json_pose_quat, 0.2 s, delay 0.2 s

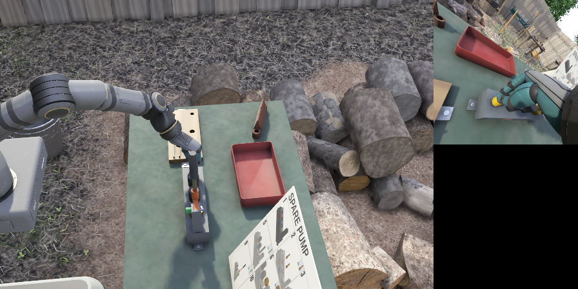R 594 106 87, 1 1 -100, 86 -51 0, 0, tips 13 37 104, 20 40 105, 5 39 104. Base. Camera 568 -1003 1194, 6 73 -68, 100 -10 -1
{"arm": {"position": [0.594, 0.106, 0.087], "rotation": [0.002, -0.868, -0.497, -0.006], "gripper": 0.000, "thumb": [0.013, 0.037, 0.104], "index": [0.020, 0.040, 0.105], "middle": [0.005, 0.039, 0.104]}, "base": [0.000, 0.000, 0.000]}

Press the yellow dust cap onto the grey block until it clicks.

{"arm": {"position": [0.594, 0.103, 0.095], "rotation": [0.001, -0.868, -0.496, 0.001], "thumb": [0.014, 0.050, 0.098], "index": [0.018, 0.034, 0.102], "middle": [0.005, 0.034, 0.101]}}
